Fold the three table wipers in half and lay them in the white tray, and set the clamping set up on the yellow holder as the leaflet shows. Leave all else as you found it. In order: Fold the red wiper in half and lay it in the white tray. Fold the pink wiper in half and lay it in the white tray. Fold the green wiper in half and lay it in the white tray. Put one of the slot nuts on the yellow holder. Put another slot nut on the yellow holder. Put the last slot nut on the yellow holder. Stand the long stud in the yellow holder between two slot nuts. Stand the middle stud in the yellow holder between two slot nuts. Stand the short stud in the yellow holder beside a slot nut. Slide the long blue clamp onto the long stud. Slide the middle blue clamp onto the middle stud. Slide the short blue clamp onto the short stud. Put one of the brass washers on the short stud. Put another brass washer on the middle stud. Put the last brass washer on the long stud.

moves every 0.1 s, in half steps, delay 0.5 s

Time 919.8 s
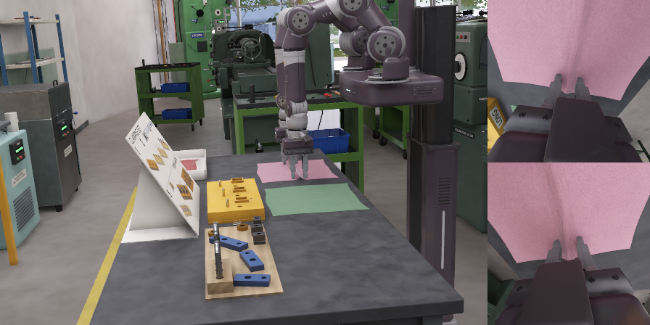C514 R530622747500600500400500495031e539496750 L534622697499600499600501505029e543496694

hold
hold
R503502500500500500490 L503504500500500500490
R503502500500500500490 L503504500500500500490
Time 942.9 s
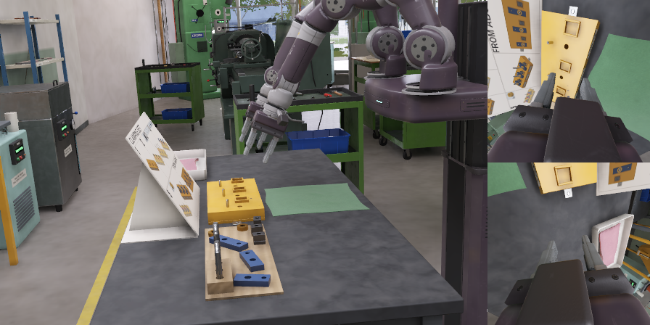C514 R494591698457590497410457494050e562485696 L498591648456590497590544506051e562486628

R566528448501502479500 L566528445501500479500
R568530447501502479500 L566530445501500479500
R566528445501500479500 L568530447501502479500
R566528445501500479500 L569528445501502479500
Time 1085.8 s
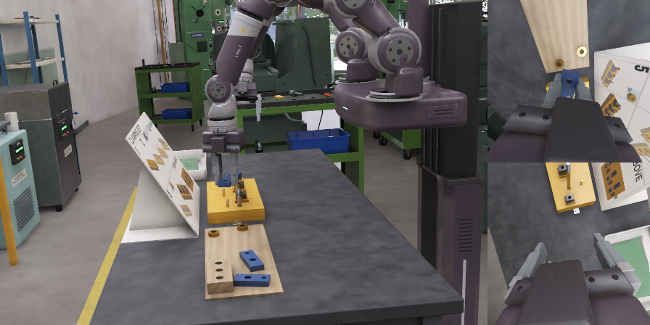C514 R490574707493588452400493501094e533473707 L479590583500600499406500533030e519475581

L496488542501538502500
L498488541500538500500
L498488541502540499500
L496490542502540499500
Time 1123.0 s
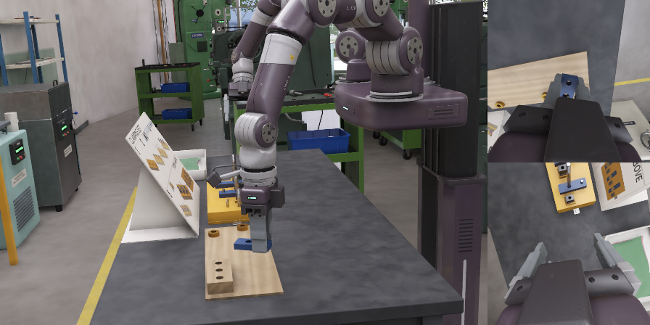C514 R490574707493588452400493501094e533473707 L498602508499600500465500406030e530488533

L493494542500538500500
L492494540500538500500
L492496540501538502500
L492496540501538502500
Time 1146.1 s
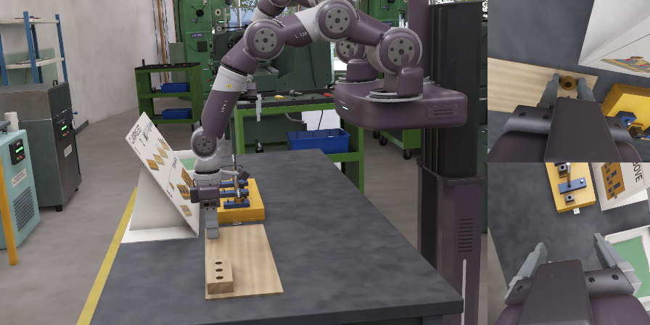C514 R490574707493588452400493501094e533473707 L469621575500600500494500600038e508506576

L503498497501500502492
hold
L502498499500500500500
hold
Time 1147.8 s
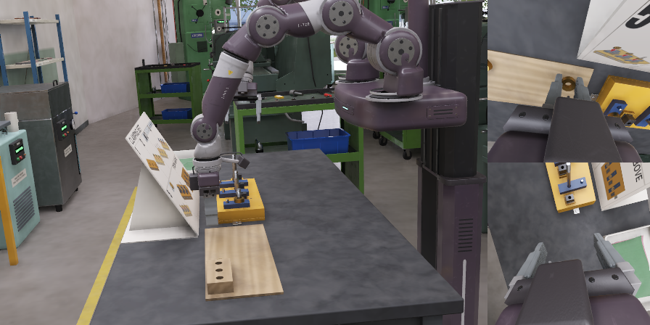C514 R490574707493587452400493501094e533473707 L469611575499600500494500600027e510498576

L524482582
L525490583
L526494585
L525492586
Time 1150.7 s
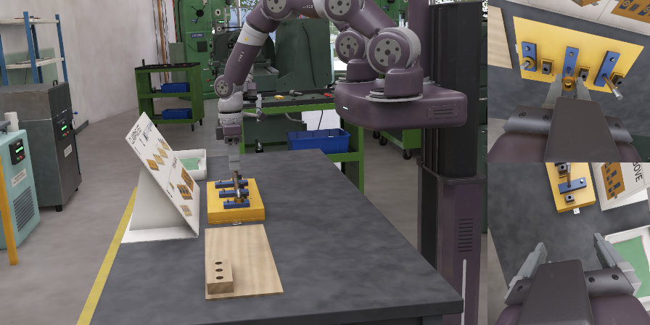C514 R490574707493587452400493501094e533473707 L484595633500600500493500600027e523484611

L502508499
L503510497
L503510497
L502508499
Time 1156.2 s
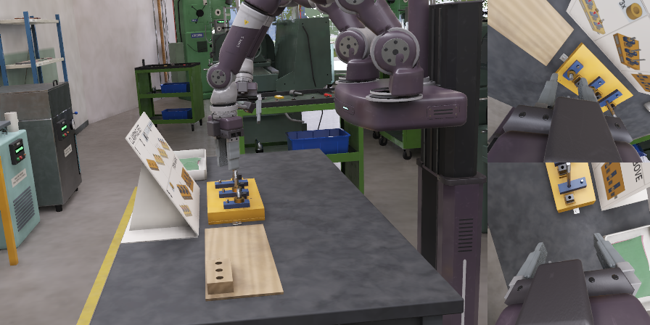C514 R490574707493587452400493501094e533473707 L481585598500600501442499581042e523473590

L497510430498462501500
L497510430500462500500
L495510431500462500500
L495512431498462501500
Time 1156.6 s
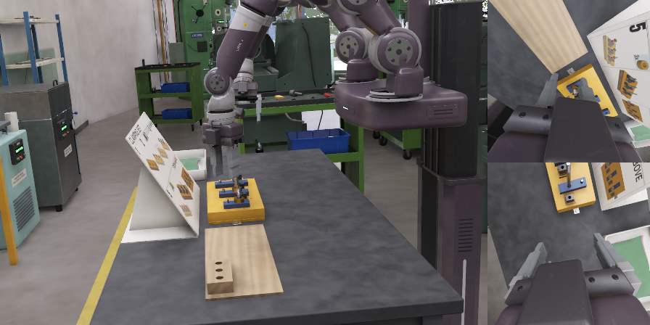C514 R490574707493587452400493501094e533473707 L479587584500600501421500562042e522474582

L495514431498462501500
L496516433497462500500
L496516433499462498500
L496516433500464500500
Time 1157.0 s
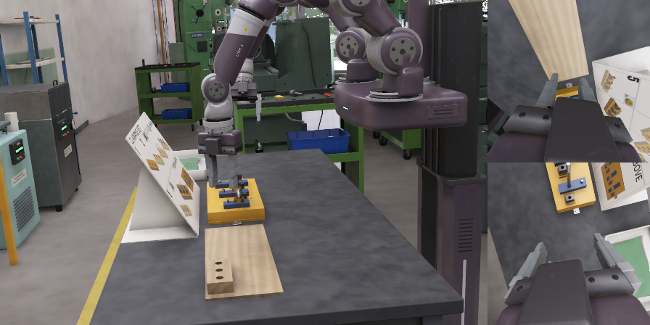C514 R490574707493587452400493501094e533473707 L478589569500600501407500537042e520476573

L496518433498474501500
L496520433498486501500
L498524434
L496530439
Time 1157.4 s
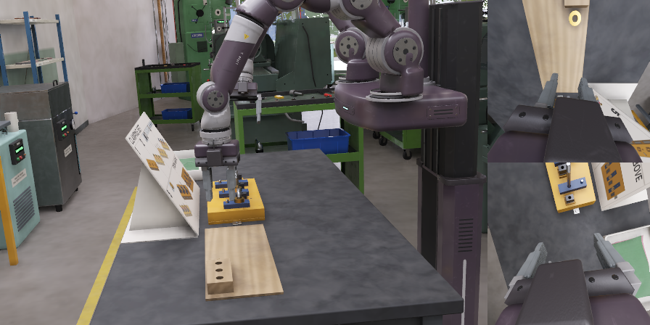C514 R490574707493587452400493501094e533473707 L477593554500600501400500509042e519480564

L498540450
L499550462
L501550479
L502546493
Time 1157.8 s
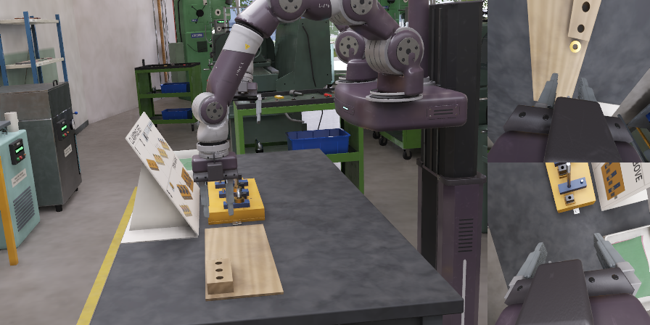C514 R490574707493588452400493501094e533473707 L476597540500600501400500493042e518485556

L503536500
L501526502
L501512502
hold
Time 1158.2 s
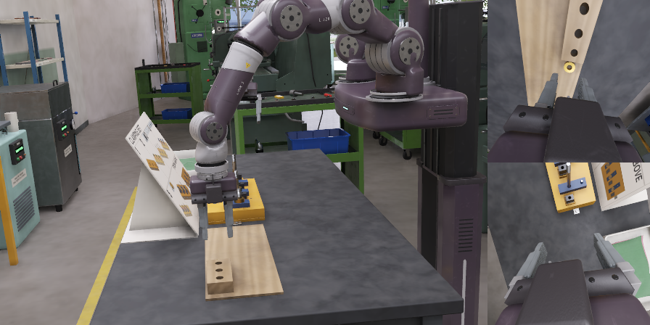C514 R490574707493588452400493501094e533473707 L475606530500600501400500493042e517495549

hold
hold
hold
hold
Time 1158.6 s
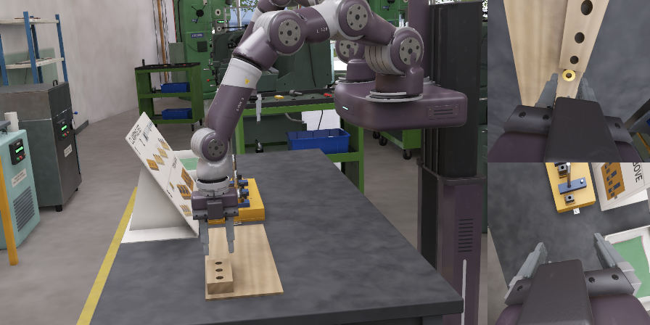C514 R490574707493588452400493501094e533473707 L475613530500600501400500493042e515502547

hold
L501498502
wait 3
L502502499
L502508499
L502514499
L503518500
L503520500
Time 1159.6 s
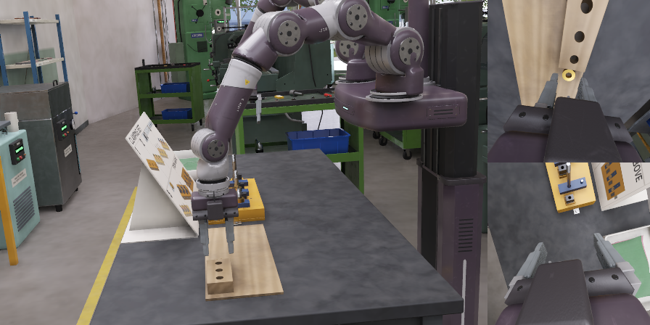C514 R490574707493588452400493501094e533473707 L475613530500600501400500493042e515502548

L502520499
L502516499
L502510499
L503504500
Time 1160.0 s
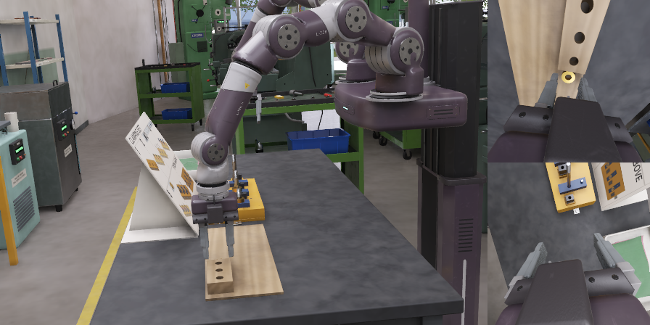C514 R490574707493588452400493501094e533473707 L475616530500600501400500493042e515504547

hold
hold
hold
L502498499500500500492
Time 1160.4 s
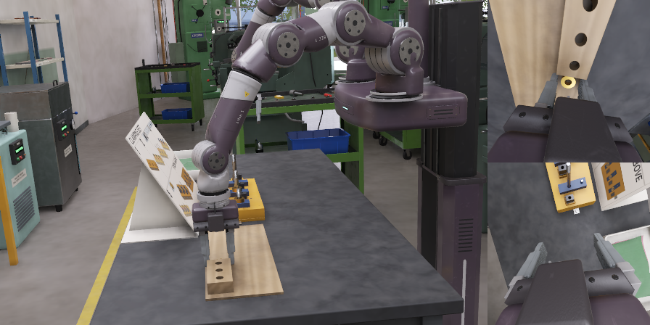C514 R490574707493588452400493501094e533473707 L475620530500600501400500493042e514507547

hold
L503498500500500500492
L501498502
L501498502498500501492
hold
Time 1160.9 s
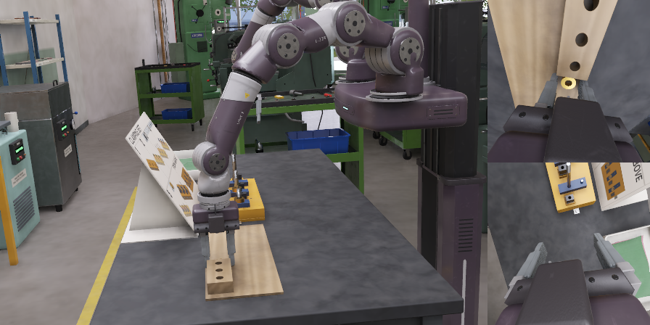C514 R490574707493588452400493501094e533473707 L475620530500600501400500493042e514508547

L503498500500500500492
hold
hold
L502488499
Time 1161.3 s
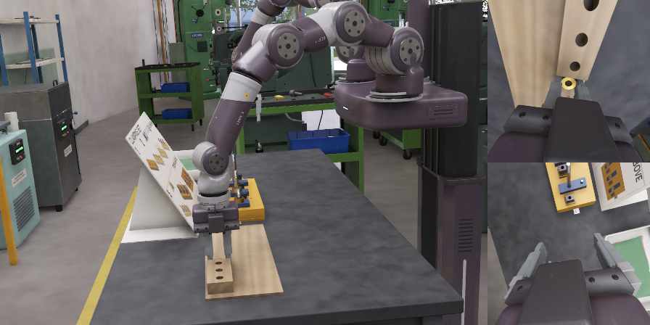C514 R490574707493588452400493501094e533473707 L475620530500600500400500493027e514508547

L502476499
L503464500
L501452502
L501440502
L501430502
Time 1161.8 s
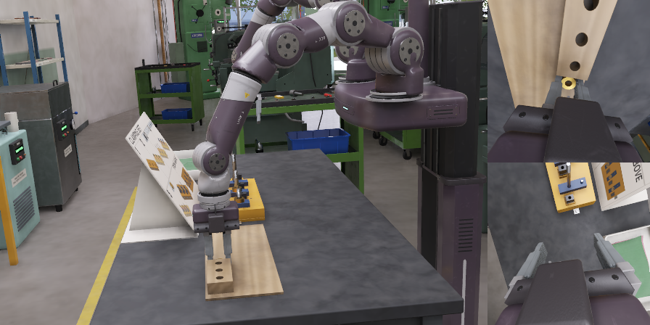C514 R490574707493588452400493501094e533473707 L475620530500600500400500493027e514508547

L501426504
L503426513502504499500
L505434527502516499500
L506442542500530500500
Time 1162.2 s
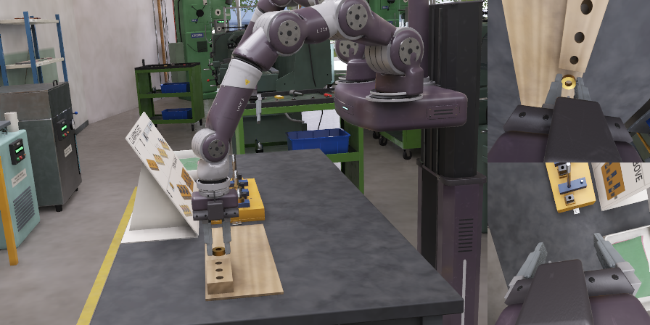C514 R490574707493588452400493501094e533473707 L475612530499600500400499493027e515502548

L506456555500538500500
L507470565502540499500
L509482570500540497500
L509488573502538499500
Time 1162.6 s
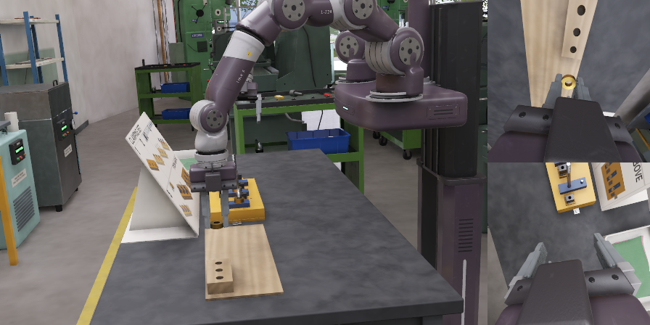C514 R490574707493588452400493501094e533473707 L475597532499600500400499496027e518490550

L509490573502538499500
L510490572502538499500
L509490570501540502500
L509490570501540502500
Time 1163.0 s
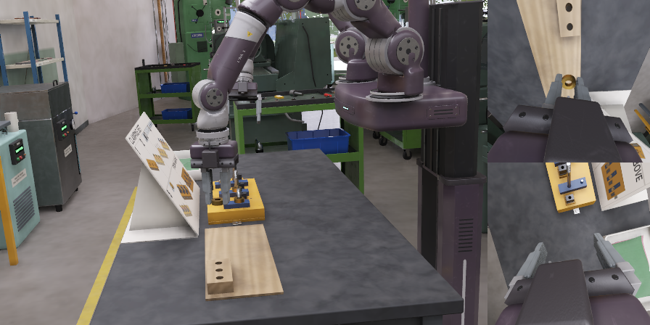C514 R490574707493588452400493501094e533473707 L476589544499600500403500523027e520480557

L507492572502538499500
L509492573502538499500
L509492573503538500500
L510490572503540500500
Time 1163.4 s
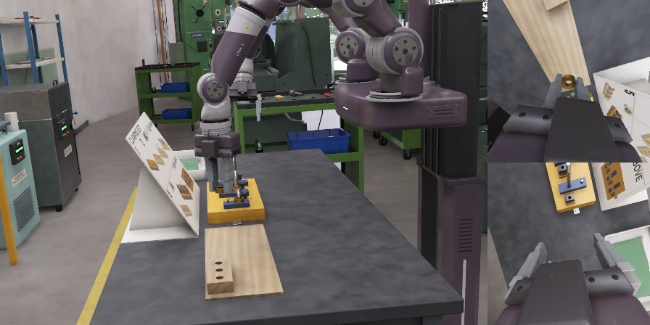C514 R490574707493588452400493501094e533473707 L478587560500600500413500549027e521476566

L509490570502540499500
L507492572500538500500
L507494572501538502500
L507496572503538500500
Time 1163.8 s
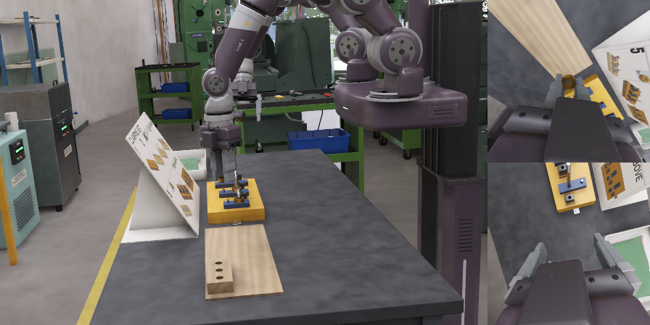C514 R490574707493588452400493501094e533473707 L479586575500600500430500571027e522474575

L506496570502538499500
L506496570502538499500
L506498570503538500500
L505498571501536502500
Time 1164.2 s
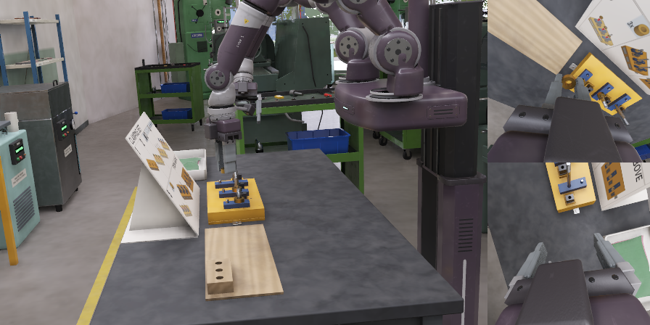C514 R490574707493588452400493501094e533473707 L480584591500600500453500588027e523472584

L505498571501524502500
L507498572
L506496570
L506498570
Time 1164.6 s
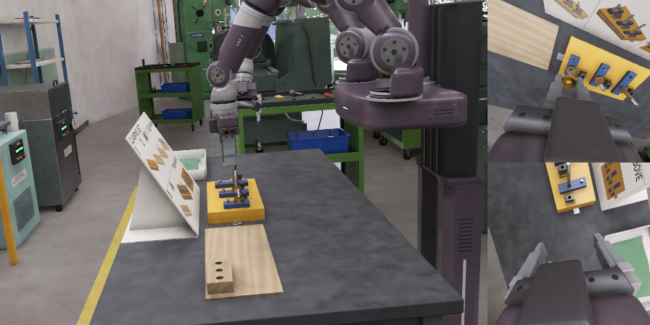C514 R490574707493588452400493501094e533473707 L481584606501600500480500598027e524473593

L505498571
L505498571
L506496570
L506498570
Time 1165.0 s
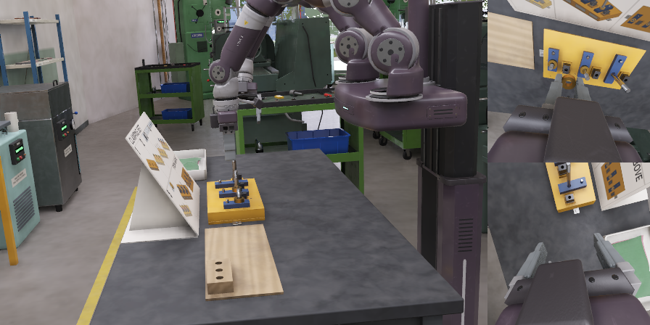C514 R490574707493588452400493501094e533473707 L482583622500600500494500600027e525474602

L506500570
L506500570
L506504560
L504508549
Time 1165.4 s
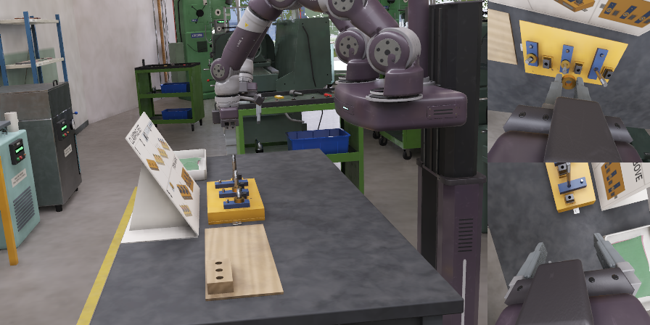C514 R490574707493588452400493501094e533473707 L482583638500600500494500600027e526478610

L502514527
L502518509
L502512499
L502502496500500500500
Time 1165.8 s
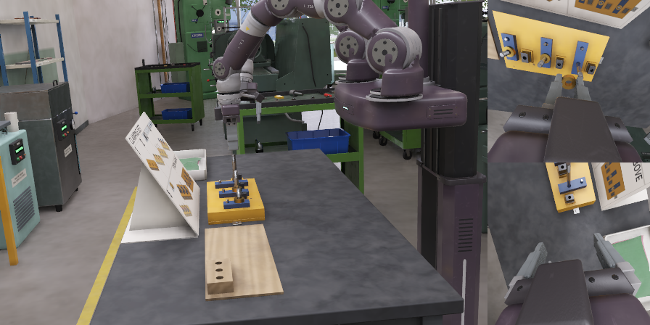C514 R490574707493588452400493501094e533473707 L483584653500600500494500600027e527482619

L503498497
hold
hold
hold
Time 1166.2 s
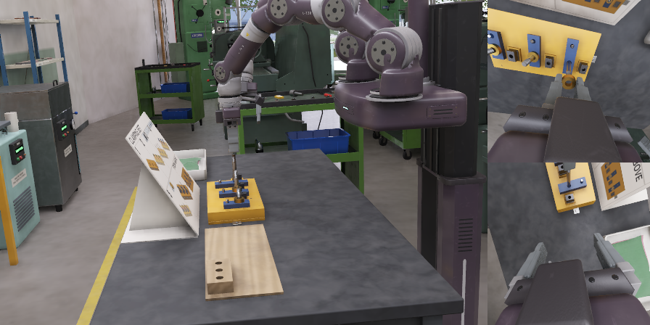C514 R490574707493588452400493501094e533473707 L484587658500600501494499600027e527487623

hold
L502498496
hold
L502498496
hold
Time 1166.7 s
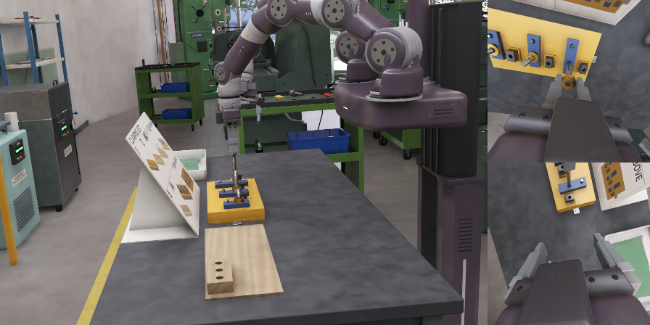C514 R490574707493587452400493501094e533473707 L484587658500600501494499600027e527488623

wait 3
L500498500
hold
hold
L500500497
L502504496
L503508497
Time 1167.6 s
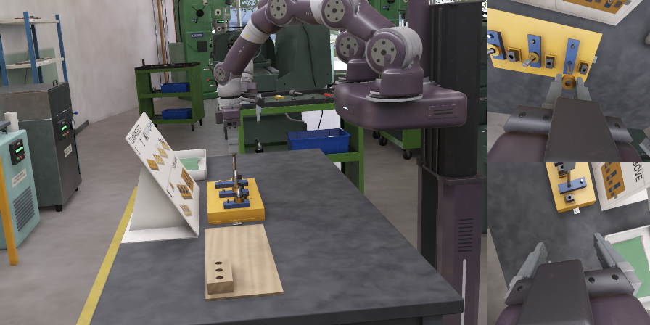C514 R490574707493587452400493501094e533473707 L483587658500600501494499600027e527488623

L503510497
L502510499
L502508499
L503508497
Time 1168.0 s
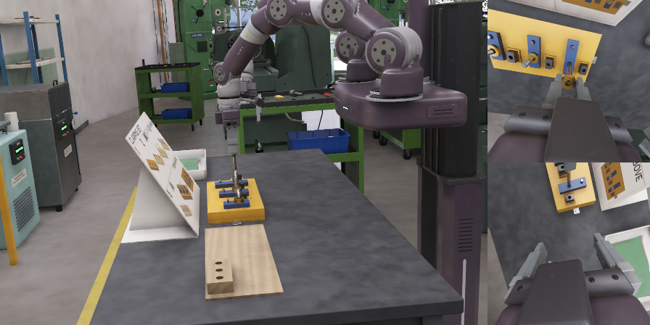C514 R490574707493587452400493501094e533473707 L483588658500600500494500600027e526488623

L503510497
L503510497
L502508499500500500500
L502508499
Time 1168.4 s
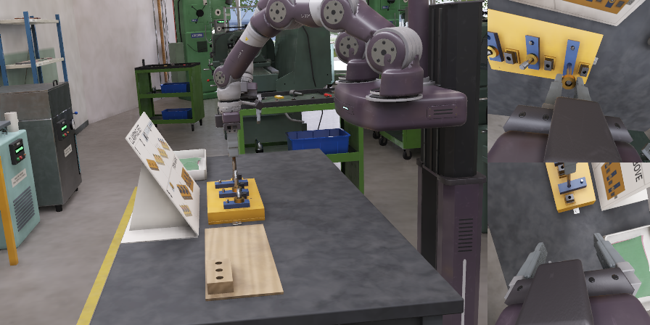C514 R490574707493587452400493501094e533473707 L483590658500600500494500600027e526490623

L502510499
L503510497
L503510497
L503508497
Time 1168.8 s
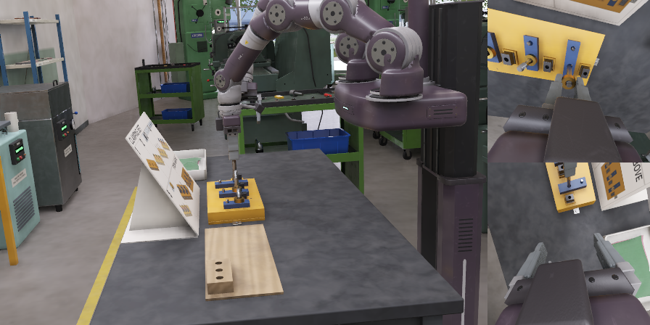C514 R490574707493587452400493501094e533473707 L483593658501600500494500600027e525491624

L502508499
L502510499
L503510497
L503510497
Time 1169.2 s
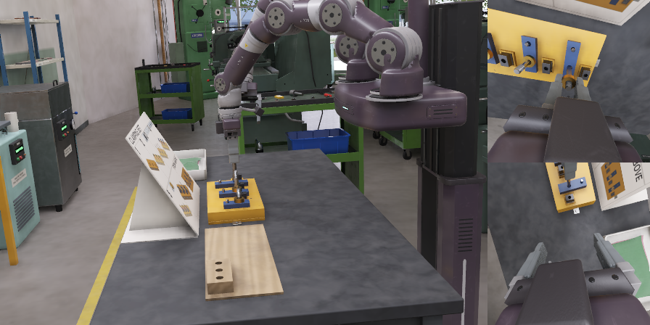C514 R490574707493587452400493501094e533473707 L483595658501600500494500600027e525493624

L502508499
L502508499
L502508499
L503510497
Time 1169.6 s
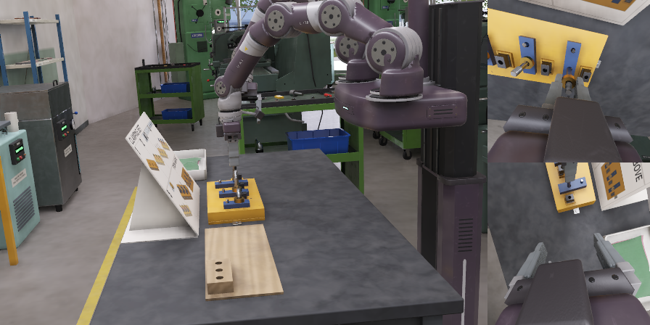C514 R490574707493587452400493501094e533473707 L483598658501600500494500600027e525495624

L503510497
L503510497
L502508499
L502508499
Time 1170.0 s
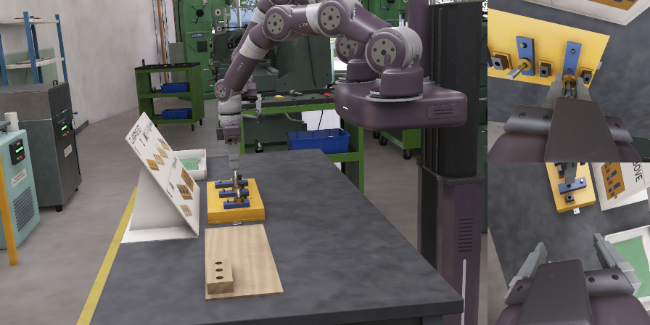C514 R490574707493587452400493501094e533473707 L483600658501600500494500600027e524497625

L502510499
L503510497
L503508497
L503508497
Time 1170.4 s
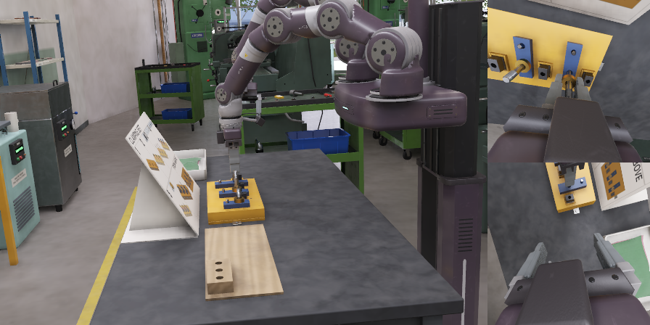C514 R490574707493587452400493501094e533473707 L483602658501600500494500600027e524499625

L502510499
L502510499
L502510499
L502508499
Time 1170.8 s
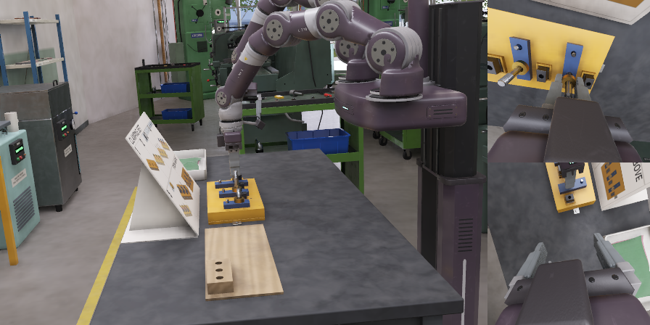C514 R490574707493587452400493501094e533473707 L483605658501600500494500600027e524501625

L503508497
L503508497
L503510497
L502508499
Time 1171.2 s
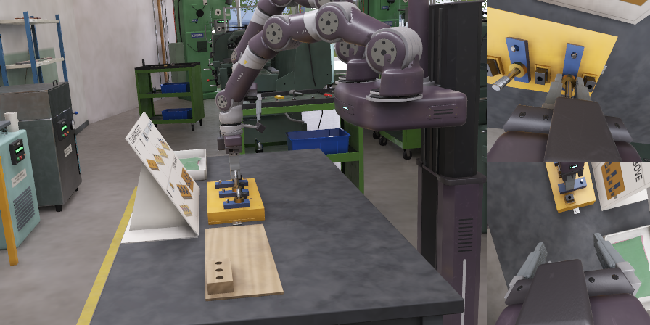C514 R490574707493587452400493501094e533473707 L483607658501600500494500600027e523503625

hold
L502498499
hold
hold
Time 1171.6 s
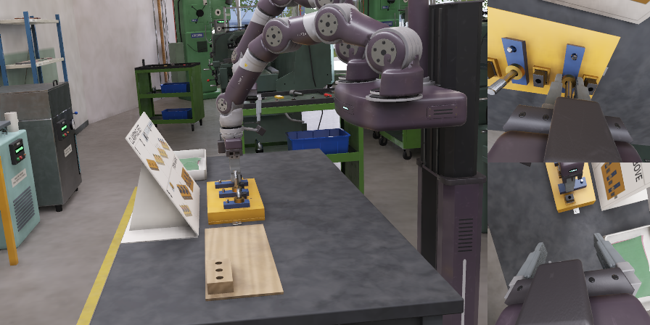C514 R490574707493587452400493501094e533473707 L483610658501600500494500600027e523505626

hold
hold
hold
L502498496500500500511
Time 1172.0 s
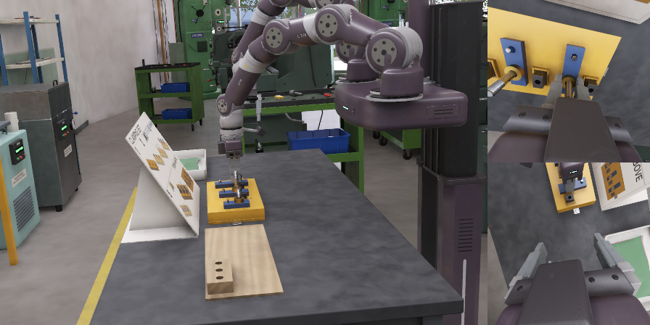C514 R490575707493587452400493501094e533473707 L483610658501600500494500600027e523505626

hold
hold
L502498499
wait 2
L502484499
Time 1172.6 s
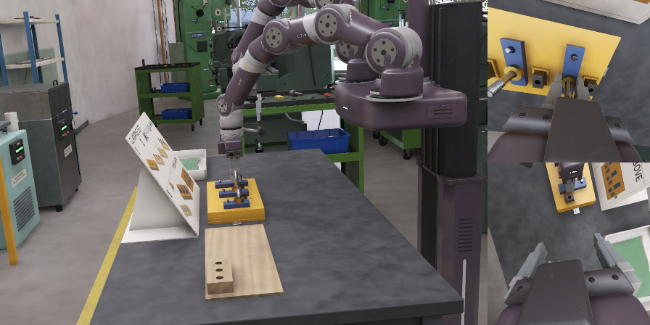C514 R490574707493587452400493501094e533473707 L483610658501600500494500600027e523505626

L502470499
L502454499
L503440497
L503424497
L503412497
L502406493
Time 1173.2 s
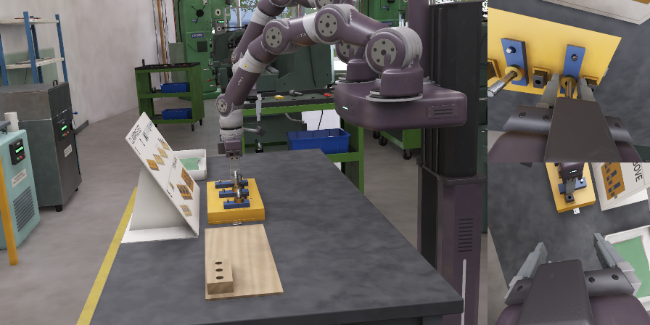C514 R490575707493587452400493501094e533473707 L483609658501600500494500600038e523505626

L506406485
L513420463
L524438441
L530462423
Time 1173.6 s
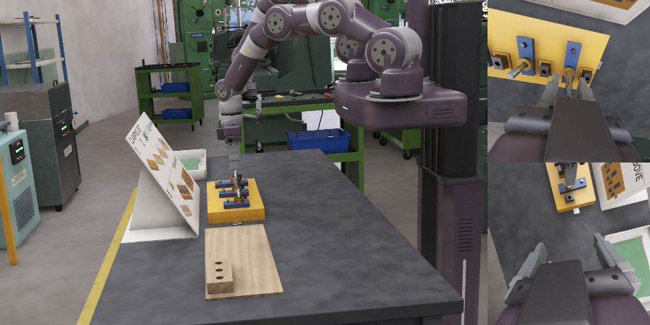C514 R490574707493587452400493501094e533473707 L483597658500600501494500600038e525495624

L534484412
L534498409
L536504408499500498540
L536504408499500498540
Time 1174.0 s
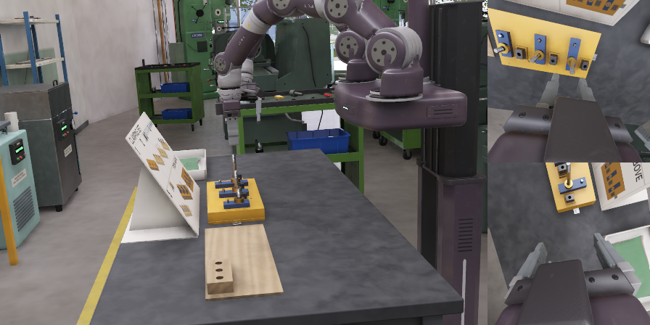C514 R490575707494587452400493501094e533473707 L484579654500600501494499600038e529480620

L534504409497498500540
L534504409498498501520
L536504408
L534504407
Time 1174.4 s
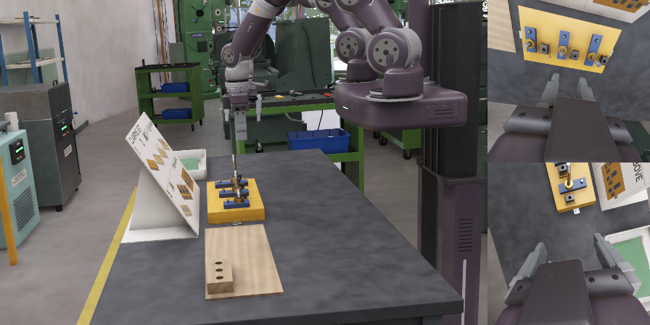C514 R490574707494587452400493501094e533473707 L491574638500600501494499600038e533469610

L536506408
L534506409
L535504411
L530504420
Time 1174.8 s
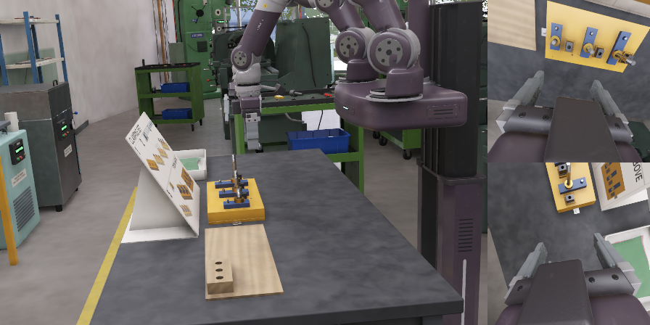C514 R490574707493587452400493501094e533473707 L498576619500600501493499600094e536463600

L526504434
L520502449
L516502463499500498500
L509500480
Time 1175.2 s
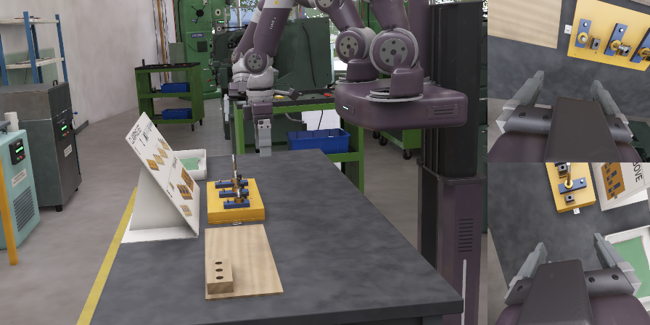C514 R490574707493587452400493501094e533474707 L505577600499600501493499600094e539460590

L504500492
hold
hold
hold
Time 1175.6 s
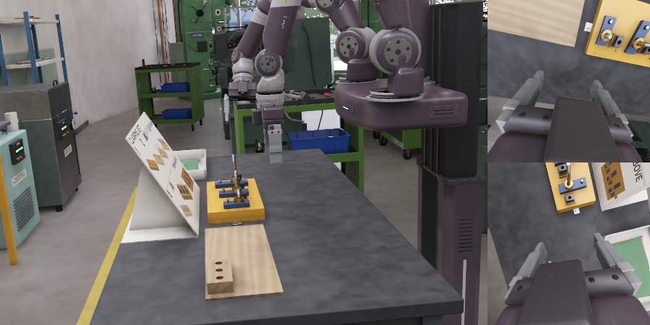C514 R490574707493587452400493501094e533474707 L510578587500600501493499600094e541458583

hold
hold
hold
hold
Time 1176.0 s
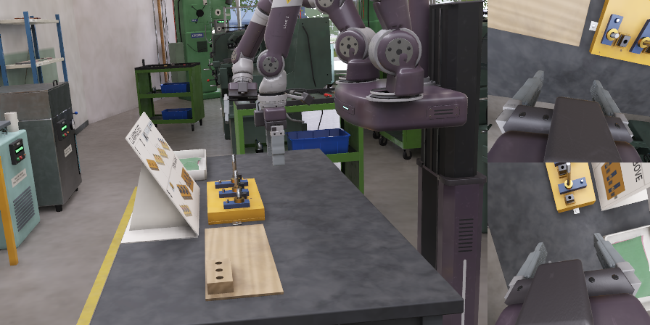C514 R490574707493587452400493501094e533474707 L511578584500600501493499600094e541458581

hold
hold
hold
hold
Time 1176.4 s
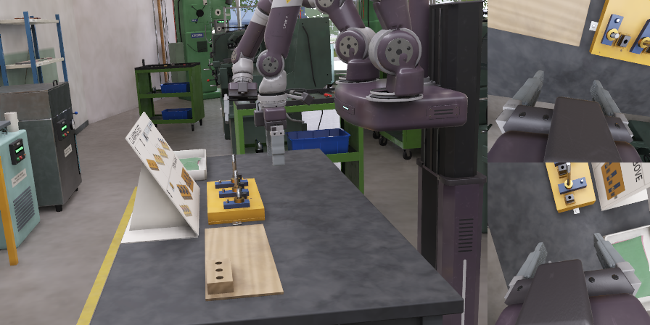C514 R490574707493588452400493501094e533474707 L511578584500600500493500600094e541458581

hold
hold
hold
hold
